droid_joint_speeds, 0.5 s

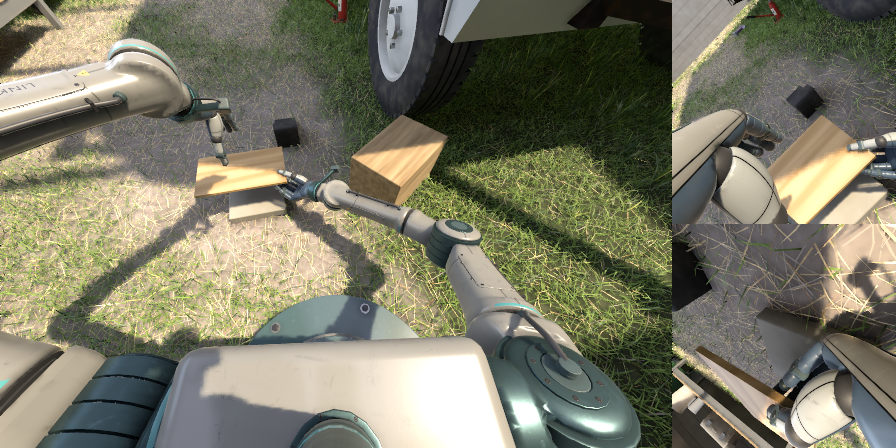R joints 58 16 96 66 -37 -8 97, 652 162 135, 43 83 35, 23 27 -93, 4, tips 15 38 122, 21 57 121, 3 56 123, -12 55 119, -27 56 107. L joints 152 54 35 110 -69 -64 66, 566 236 338, 0 0 -100, -100 -2 0, 93, tips 15 10 122, 21 -103 119, 4 -105 123, -13 -106 119, -28 -102 98. Torso joints 59. Camera 118 -3 699, 51 -2 -86, -4 -100 0

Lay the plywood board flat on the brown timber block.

[0.08, -0.01, -0.06, 0.00, 0.03, 0.03, 0.04, 1.00, 0.000, 0.000, 0.000, 0.000, 0.000, 0.000, 0.000, 0.000, 0.000, 0.000, 0.000, 0.000, -0.002, 0.011, 0.001, 0.00, 0.00, 0.00, 0.00, 0.00, 0.00, 0.00, 0.00, 0.000, 0.000, 0.000, 0.000, 0.000, 0.000, 0.000, 0.000, 0.000, 0.000, 0.000, 0.000, 0.000, 0.000, 0.000, 0.000]
